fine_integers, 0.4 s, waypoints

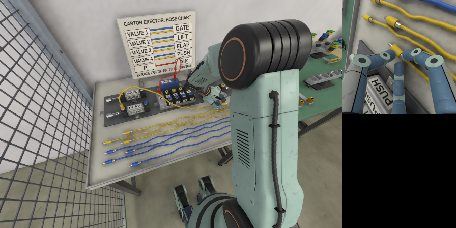R 430 -225 23, -10 -72 -68, 11 68 -73, 15, tips 0 -15 147, 13 8 147, -14 8 147. Base. Head -17 53. Camera 52 188 553, 58 -18 -80, -29 -96 0
43012,-22538,2253,-2129,-28278,12234,1495,0,-1532,14664,1341,755,14684,-1371,768,14675,0,0,0,-2973,9231

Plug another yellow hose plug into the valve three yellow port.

43053,-22745,1600,-2110,-28288,12255,1470,0,-1515,14658,1359,765,14611,-1392,802,14695,-13,-2,0,-2971,9224
